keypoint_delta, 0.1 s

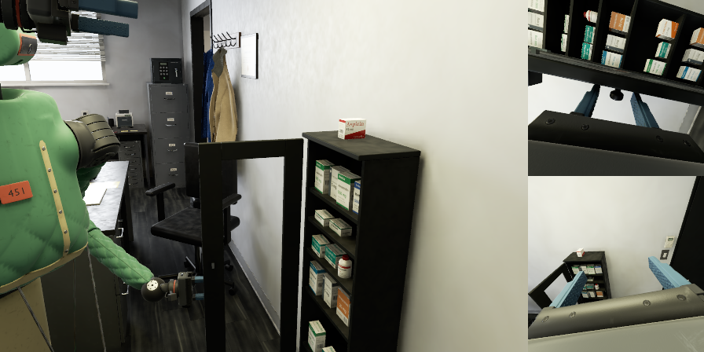R -209 -57 634, 91 11 40, 41 -15 -90, 110. L -180 791 1271, 100 0 9, 0 100 0, 55. Camera 1591, 0 28 96, 100 -1 0

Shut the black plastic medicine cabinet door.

R499500500500500499499499499 L503499500499501500500501501
